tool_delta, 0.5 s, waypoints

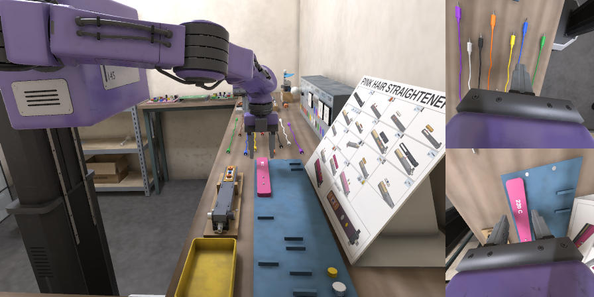R 97 294 809, 0 100 0, 99 0 -11, 48. L 75 227 1073, -4 94 -34, -99 0 11, 0. Base. Camera 348, -2 32 95, 100 7 0

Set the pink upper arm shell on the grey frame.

R499501533499500500500 L500500500500500500501 B500500500
